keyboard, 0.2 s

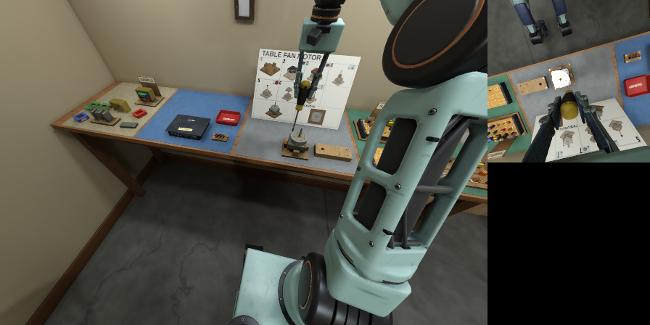R 200 280 531, 2 100 0, -98 2 22, 31. Base. Camera 522, 0 78 63, 100 0 0

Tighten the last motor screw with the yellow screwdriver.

> r1 q22 l1 x31
